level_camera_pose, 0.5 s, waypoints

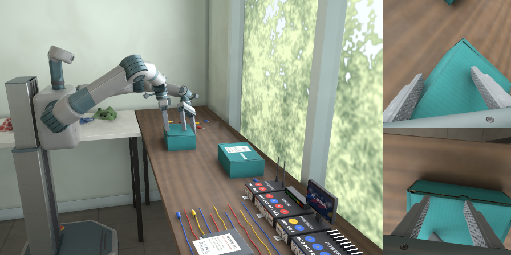R -145 541 1746, 12 99 1, -17 1 99, 64. L -18 581 1782, 11 74 -67, -53 -52 -67, 90. Base. Camera 655, 0 30 95, 100 1 0
R464635687512599501483501599064 L495645695511574433447448433090 B500500500

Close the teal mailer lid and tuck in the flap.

R467642687513599502483500598064 L495646695511574434447449433090
